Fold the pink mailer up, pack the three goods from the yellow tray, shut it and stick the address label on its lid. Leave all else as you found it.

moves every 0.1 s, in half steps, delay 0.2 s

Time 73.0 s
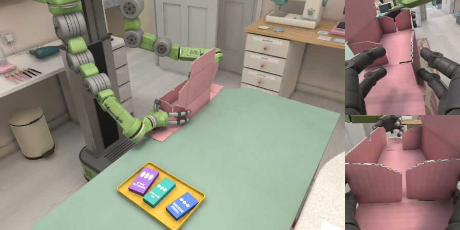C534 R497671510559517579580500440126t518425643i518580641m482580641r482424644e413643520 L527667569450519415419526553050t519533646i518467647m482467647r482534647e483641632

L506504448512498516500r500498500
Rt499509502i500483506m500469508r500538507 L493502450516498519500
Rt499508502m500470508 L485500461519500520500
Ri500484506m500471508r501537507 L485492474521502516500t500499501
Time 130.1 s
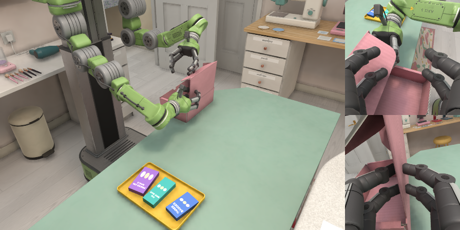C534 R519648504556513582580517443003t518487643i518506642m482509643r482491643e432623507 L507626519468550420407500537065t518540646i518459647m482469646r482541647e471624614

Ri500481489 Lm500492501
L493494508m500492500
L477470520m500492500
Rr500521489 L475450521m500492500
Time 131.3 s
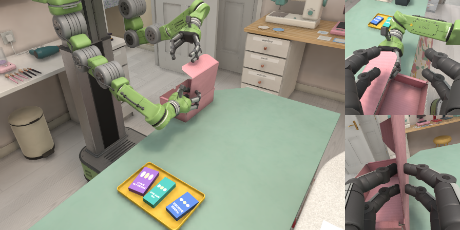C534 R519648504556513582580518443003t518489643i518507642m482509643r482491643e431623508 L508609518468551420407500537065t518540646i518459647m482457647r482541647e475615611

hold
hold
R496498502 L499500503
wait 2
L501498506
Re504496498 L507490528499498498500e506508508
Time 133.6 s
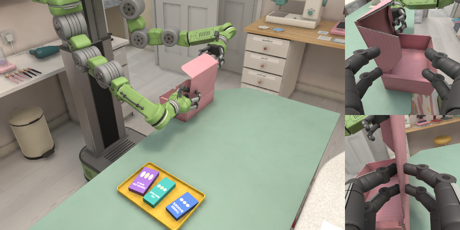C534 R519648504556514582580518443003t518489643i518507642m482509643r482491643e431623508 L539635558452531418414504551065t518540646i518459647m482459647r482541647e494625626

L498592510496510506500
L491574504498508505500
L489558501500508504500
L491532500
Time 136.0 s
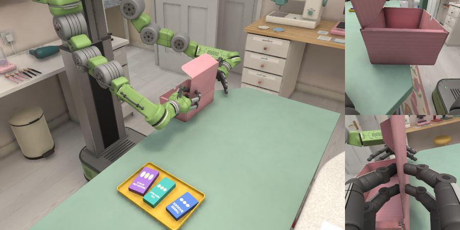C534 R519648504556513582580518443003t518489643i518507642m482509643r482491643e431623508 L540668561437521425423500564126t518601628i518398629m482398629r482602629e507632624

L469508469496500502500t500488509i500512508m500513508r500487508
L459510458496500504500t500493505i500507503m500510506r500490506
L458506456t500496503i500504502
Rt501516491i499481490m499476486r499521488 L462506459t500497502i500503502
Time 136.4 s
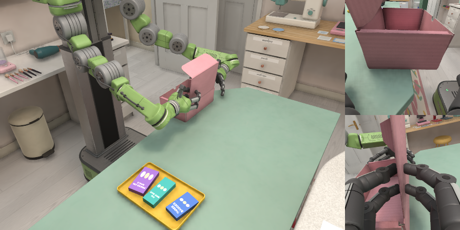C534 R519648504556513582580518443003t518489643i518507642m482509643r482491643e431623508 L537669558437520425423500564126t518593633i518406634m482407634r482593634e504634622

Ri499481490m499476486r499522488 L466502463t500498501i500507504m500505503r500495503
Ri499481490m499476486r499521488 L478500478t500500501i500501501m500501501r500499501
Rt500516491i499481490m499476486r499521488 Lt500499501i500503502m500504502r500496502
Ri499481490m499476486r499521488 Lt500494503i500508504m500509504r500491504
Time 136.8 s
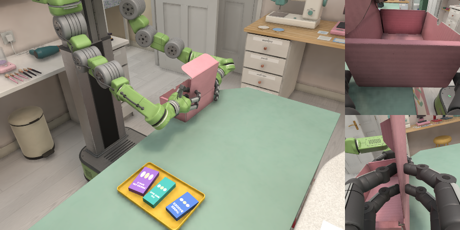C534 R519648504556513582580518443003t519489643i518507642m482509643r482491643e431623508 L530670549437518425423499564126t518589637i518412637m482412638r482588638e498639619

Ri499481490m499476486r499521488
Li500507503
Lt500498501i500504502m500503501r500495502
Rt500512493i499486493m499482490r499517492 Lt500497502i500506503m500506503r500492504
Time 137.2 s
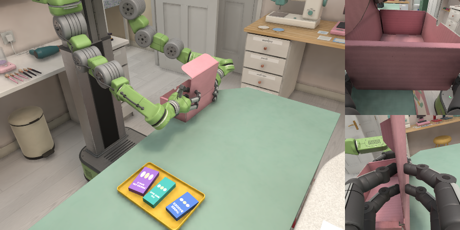C534 R519648504556513582580518443003t519489643i518507642m482509643r482491643e431623508 L529670548437518424423499564126t518586638i518416639m482419641r482583640e497639619

R495498503t500504498i500495498m500493497r500506498 Lt500489505i500519507m500518507r500479508
R492498502t500499500i500501500m500501500r500499500 Lt500480508i500534510m500533509r500464510
R491496500t500499500i500501500m500501500r500499500 Lt500480507i500535509m500536508r500462509
R491496500t500499500i500502500m500501500r500499500 Lm500535508r500462509
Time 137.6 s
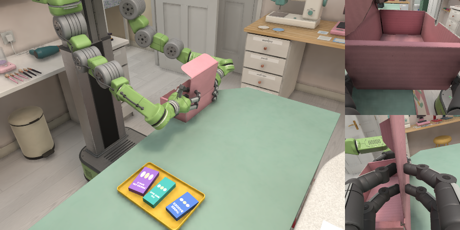C534 R518648504556514582580518443004t519487643i518508642m482509644r482490644e431623508 L529670548437518424423499564126t518582640i518420641m482421642r482581641e497639619

R491496500t500499500i500502500m500502500r500498500 Li500531508r500462509
R488498499t500494500i500508501m500508500r500492500 L498500501m500535508r500464509
R487498495t500484502i500516503m500518502r500482502e493522499 Le500506500
R485498492t500475502i500522503m500522502r500479502
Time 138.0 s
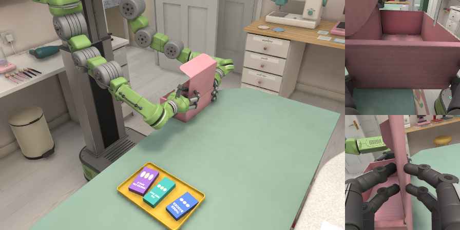C534 R517648504556514582580518443010t519484644i518510643m482512644r482487644e430624508 L529670548437518424423499564126t518580641i518422641m482423643r482580641e497640619

R484498490t499471501i500523503m500521502r500479502
R484496490t499476499i500516501
R485498492t500494500i500509500m500507500
R485498492t500507501i500504500m500503500
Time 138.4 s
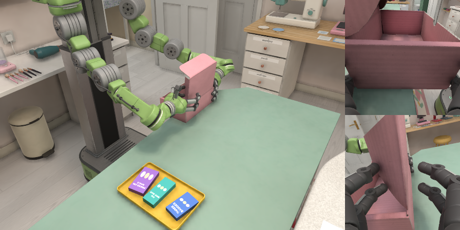C534 R515648502556514582580518442056t519459646i518531646m482533646r482467646e428627508 L529670548437518424423499564126t518580641i518423641m482423643r482580641e497640619

R486500489t500511501
R488498486m500501500
R490498485i500501500
R490498485
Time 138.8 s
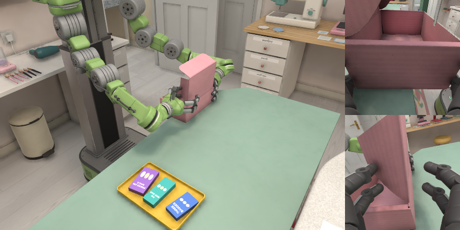C534 R512648499556513582580518442066t518458646i518540646m482540646r482460647e427626507 L529670548437518424423499564126t518580641i518423641m482423643r482580641e497640619

R488500486
R485498483
R470498470e493478477 Lt500484506i500529508m500536508r500463509
R454496456e489470468 L497498504
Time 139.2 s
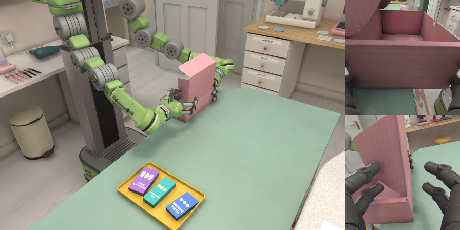C534 R510648496556513582580518443065t518459646i518540646m482540646r482460647e427624504 L529670548437518424423499564126t518580641i518423641m482423643r482580641e497640619

R453492454 L501488506499500498500e501500502
R459488462496502497500 L505480511499498498500e500504504
R467488478478506491500 L514480520500496500500
R468490494458512483500 L520488530500496500500
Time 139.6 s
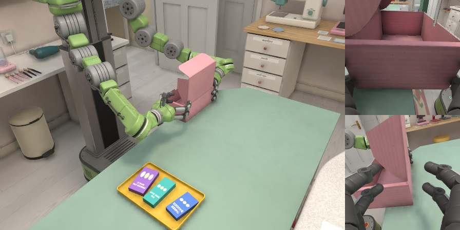C534 R503647488556513582580518442065t518459646i518540646m482540646r482460647e425620499 L529670548437518424423500564126t518580641i518423641m482423643r482580641e497640619

R470490506440514478500 L521494534500496500500
R470488511426514476500 L521496534
R472488516418510483500 L514496524500498500500t500485505r500462509
R477494520415506491500 L505498511
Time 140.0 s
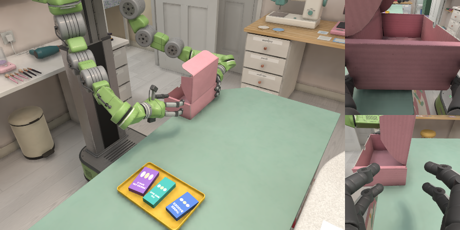C534 R496646485565531569575488435065t518459646i518540646m482540646r482460647e416627506 L534667554440518422421500561126t518580641i518423642m482423643r482580641e498639622

R483496524415500500500
R486498527414496507500
R488502530416492515500
R489506532417488521500
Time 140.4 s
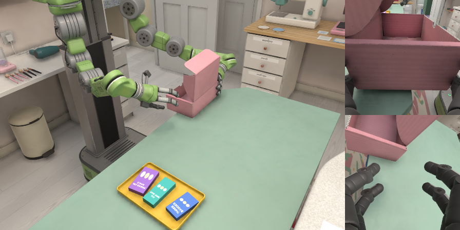C534 R492646488570561538571448453065t518459646i518540646m482540646r482460647e408637521 L535667556440518422421499561126t518580641i518423642m482423643r482580641e500638623

R490510534418482529500
R491512536421478535500 Li500527507m500537507r500461509
R487514538426474541500e527520545 Le502498499
R485516537430468544500 L498498501
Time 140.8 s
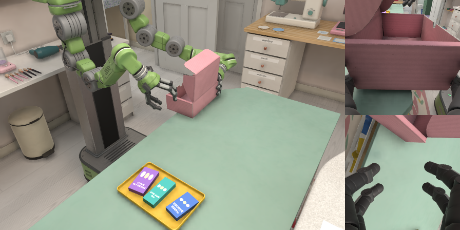C534 R490648493559581506581442488065t518460646i518540646m482540646r482460647e408642534 L535667556440518422421499561126t518580641i518423642m482423643r482580641e500638623

R477510536435458545500
R468500534444450545500e502502539
R453482528459442538500e481488529 Le500504500
R444460519473438527500
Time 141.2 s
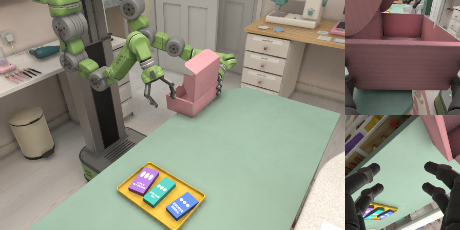C534 R486651500535589470590477537065t518460646i518540646m482540646r482460647e412646543 L535667556440518422421499561126t518580641i518423642m482423643r482580641e500638623

R444448512487442515500 Lt500486505i500526507m500536507r500460509
R453444505496454506500
R469460500502472504500
R486482498e481468503 Le502502499
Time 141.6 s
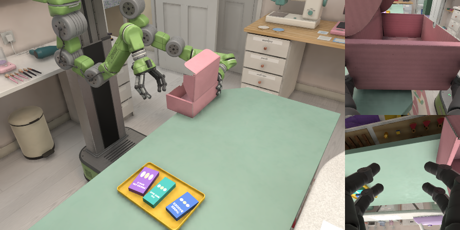C534 R475642504534588468569500572065t518460646i518540646m482540646r482460647e407643547 L535667556440518422421499561126t518580641i518423642m482423643r482580641e500638623

hold
L498498501
hold
B502498500
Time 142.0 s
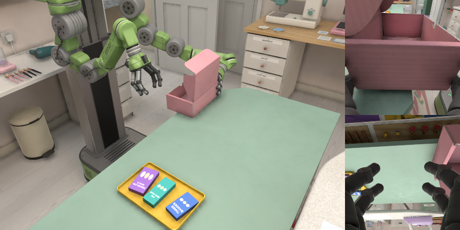C534 R473639504535589471563500578065t518460646i518540646m482540646r482460647e403637548 L535667556440518422421499561126t518580641i518423642m482423643r482580641e500639623

B506491500
Lt500487505i500525507m500536508r500459509 B513482500
B519472500
L496498491500500500500 B525463500
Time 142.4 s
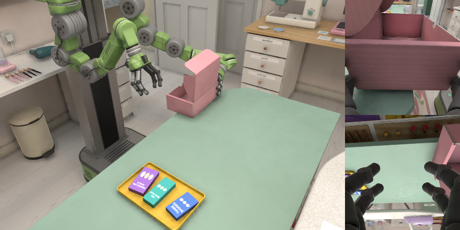C534 R473638503535589471563500578065t518460646i518540646m482540646r482460647e403637546 L535667555440518422421500561126t518580641i518423642m482423643r482580641e500639622

B529456500
L497498499m500537508 B533450499
B536446499
Lm500538508r500458509 B538443500
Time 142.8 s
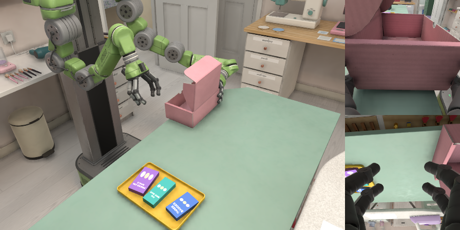C534 R472639482535589471563500578065t518460646i518540646m482540646r482460647e402637529 L534667535440518422421499561126t518580641i518423642m482423643r482580641e498639605

B539442500
B540441500
B539442499
B536445500
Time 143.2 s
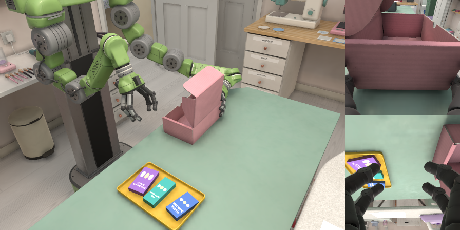C534 R470639458535589471563500577065t518460646i518540646m482540646r482460647e400637502 L533667511440518422421499561126t518580641i518423642m482423643r482580641e497639577

B533450500
B530456500
Lr500457509 B525463499
B519472500
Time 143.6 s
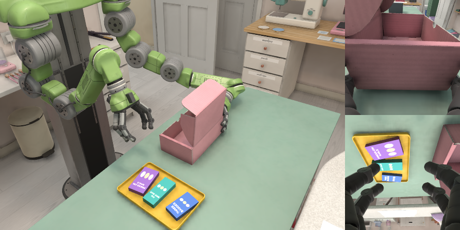C534 R468639428535589472563500577065t518460646i518540646m482540646r482460647e398637475 L531667480440518422421499561126t518580641i518423642m482423643r482580641e495639550

B513481500
B506490500
hold
hold
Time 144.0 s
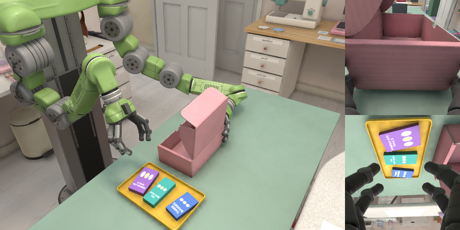C534 R467639414535589472563500577065t518460646i518540646m482540646r482460647e397637460 L530667467440518422421499561126t518580641i518423642m482423643r482580641e494639535

Lt501488504i500524507r500456509
hold
hold
hold
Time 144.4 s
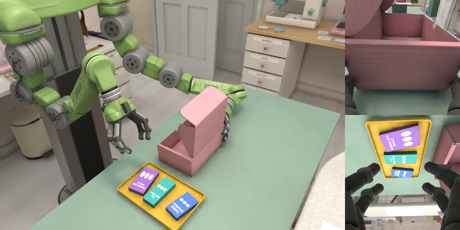C534 R467638416535589471563500577065t518460646i518540646m482540646r482460647e397637459 L530667468440518422421500561126t518580641i518423642m482423643r482580641e494639535

hold
hold
hold
hold
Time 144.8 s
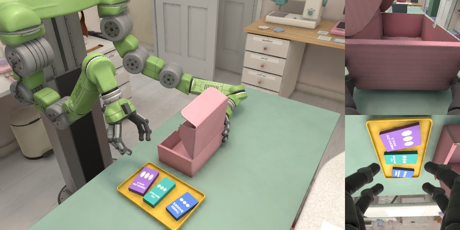C534 R467639415535589471563500577065t518460646i518540646m482540646r482460647e397637459 L530667467440518422421499561126t518580640i518423642m482423643r482580641e494639534

L497504499
L497512499i500523507m500539508r500455509
L498514501
L498510501
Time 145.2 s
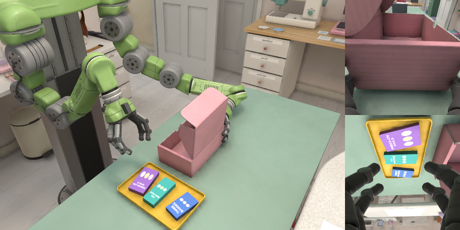C534 R467639415535589471563500577065t518460646i518540646m482540646r482460647e397637459 L530668468440518422421500561126t518580640i518423642m482423643r482580641e494639534

L498504501
hold
hold
hold
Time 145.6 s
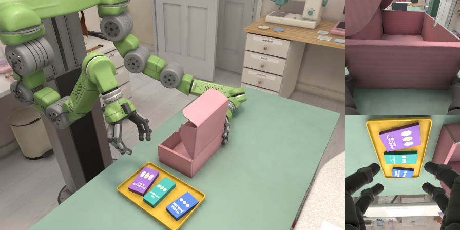C534 R467639415535589471563500577065t518460646i518540646m482540646r482460647e397637459 L530670468440517422421499561126t519580640i518423642m482423643r482580641e495639534

hold
L496498500t499489505r500454509
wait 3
R502514504500500496500t500495500i500506500m500506500r500494500
R508528507498498492500t500489500i500511500m500511500r500488500e487526509
R521538505499490494500t500484500i500516500m500516500r500484500e496528504 L497498499501500497500e500500500
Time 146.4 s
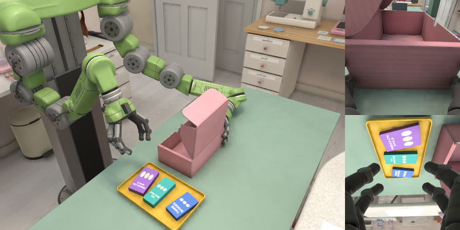C534 R467639415535589471563500577065t518460646i518540646m482540646r482460647e397637459 L530670468440517422421499561126t518581640i518423642m482423643r482580641e495639534

R529538499501484502500t500485500i500517500m500518500r500482500 Lt500489504i500522506r500453509
R523530493505478511500t500488500i500513500
R507522492509476518500t500493500
R487518491511480522500e507464488 Le502502499
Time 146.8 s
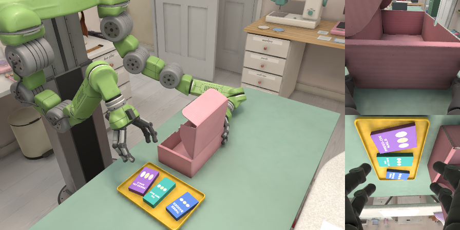C534 R471645416539588473559499581097t518444647i518556647m482556647r482444647e397642460 L529670467440518422421500561126t518581640i518423642m482423643r482580641e494639534

R472520489510486520500
R469520491508490516500 L496498502
R471518492507494510500
R482510495
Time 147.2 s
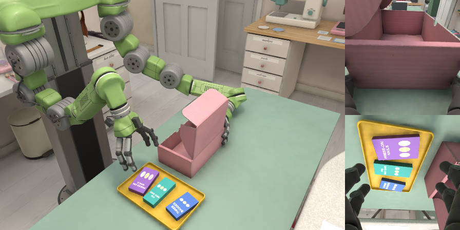C534 R471650415530594483548500588110t518437647i518563647m482563647r482437647e399636457 L530670467440518422421499561126t518580640i518423641m482423643r482580641e495639534

R492504497501500502500 Li500522507m500540507r500452509
hold
R498498501
R500502500501500502500
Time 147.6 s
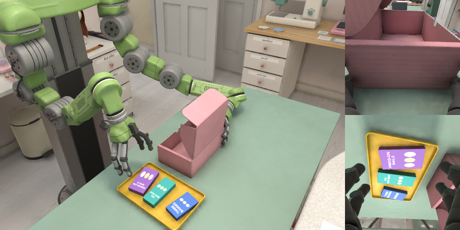C534 R467653413525596488544500590110t518437647i518563647m482563647r482437647e397635457 L529670467440518422421499561126t518580640i518423641m482423643r482580641e494640534

R506518495504500507500
R515538490506500513500
R518554487508500516500
R518558487507500514500e530500483
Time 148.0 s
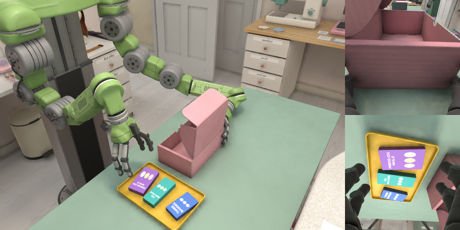C534 R467654413523597489544500590110t518437647i518563647m482563647r482437647e399635456 L529670468440518422421500561126t518580640i518423641m482423643r482580641e494640534

R513558489505500511500e519506488
R508556494504502507500
R501548497
R498536501
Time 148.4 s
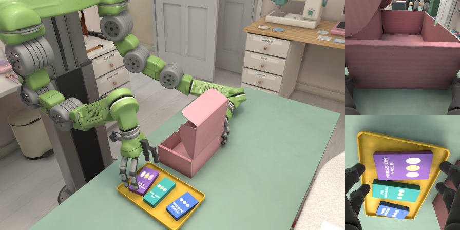C534 R471666410512599494544500590110t518437647i518563647m482563647r482437647e404635453 L529670467440518422421499561126t518580640i518423641m482423643r482580641e494639534

R498520501 Lr500451509
R498508501
hold
hold
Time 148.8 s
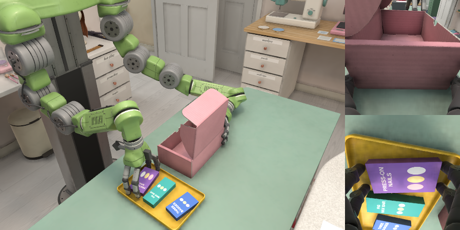C534 R471674410511599495545500589110t518437647i518563647m482563647r482437647e404639453 L529670467440518422421499561126t518580640i518423641m482423643r482580641e494640534

hold
hold
R497500499
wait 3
Rt500507500i500495500m500495500r500504500
hold
Ri500495500m500495500r500504500
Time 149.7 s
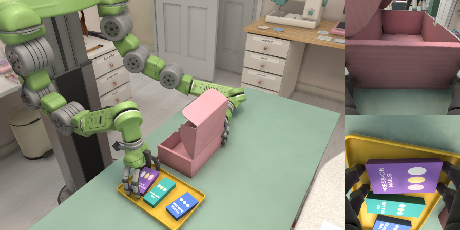C534 R471674410511599495545500589111t518437647i518564647m482563647r482437647e404639453 L529670467440518422421499561126t518580640i518423641m482423643r482580641e494640534

Rt500498500i500495500m500499500r500504500
Rt500498500i500498500m500498500r500501500
Rt500506501i500488501m500487501r500511501
R497500499t500515501i500477501m500476501r500523501 Li500521507m500541508
Rt500519501i500470501m500470500r500530500
hold
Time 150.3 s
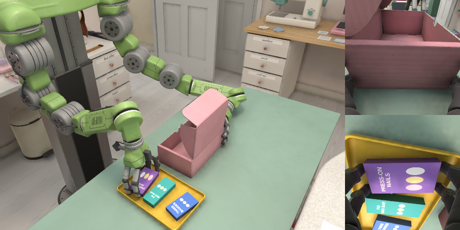C534 R471674410511599495545500589103t518440647i518559646m482558646r482441647e404639453 L529670467440518422421499561126t518580640i518423641m482423643r482580641e494640534

hold
Rm500472500r500530500
hold
R497494499
R497484499
R498462501
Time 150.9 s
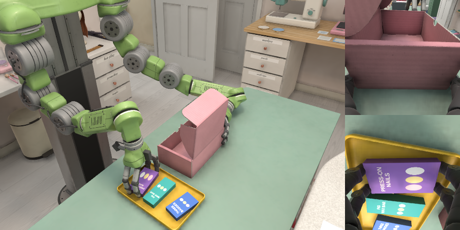C534 R471674410511599495545499589100t518442647i518557647m482557647r482442647e404639453 L529670467440518422421499561126t518580640i518422641m482423643r482580641e494640534

R498438501
R498438501
R498464501
hold
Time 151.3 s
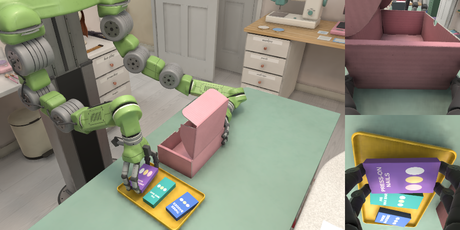C534 R471669410511599495545500589099t518442647i518557647m482557647r482442647e405635452 L529670467440518422421499561126t518580640i518422641m482423643r482580641e494640534

hold
R497500499
R499488507498500496500
R504466518496500491500
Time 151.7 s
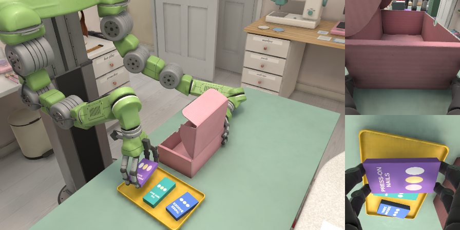C534 R471663410511599495545500589099t518442647i518557647m482557647r482442647e405632452 L529670467440518422421499561126t518580640i518422641m482423643r482580641e494640534

R514446538492504484500
R527438558488510477500
R534444577486518476500e495516536 Le500498500
R536460591488524479500e503524537 Le500496500
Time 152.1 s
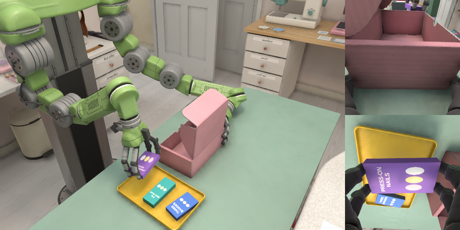C534 R474656415519598490547500588099t518442647i518557647m482557647r482442647e404631454 L529670467440518422421499561126t518580640i518422641m482423643r482580641e494640534

R546478593491522487500e515514535
R565492586
R580500576
R589506572504500503500
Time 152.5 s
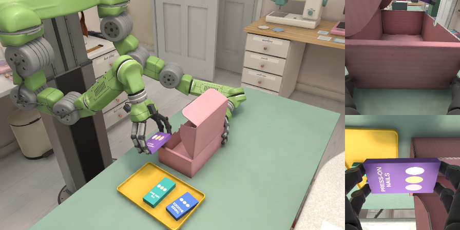C534 R483649433528593478559501581099t518442647i518557647m482557647r482442647e403634462 L529670468440518422421499561126t518580640i518422641m482423643r482580642e494639534

R595512565509500509500
R600522553515500517500
R583542533519498520500
R551568513518498518500
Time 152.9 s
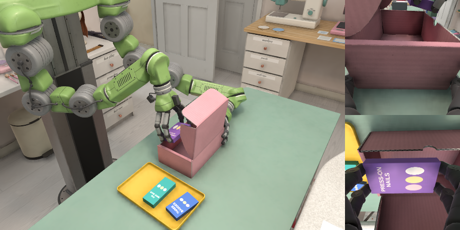C534 R499650446525595480560501580099t518442647i518557647m482557647r482442647e417629465 L529670467440518422421499561126t518580640i518422641m482423643r482580642e494639534

R520584499512498512500
R504580494508500507500 Lt501490504i500521507m500542508
R497568495
R496550496503500501500
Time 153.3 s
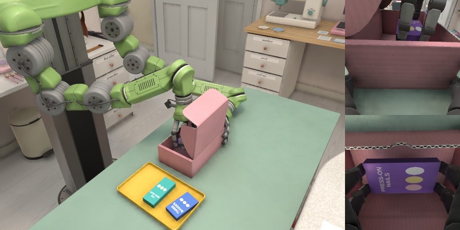C534 R512665450511599491560501580099t518442647i518557647m482557647r482442647e431624464 L530670467440518422421499561126t518580640i518422641m482423643r482580642e494639534

R496532497
R497514499
hold
hold
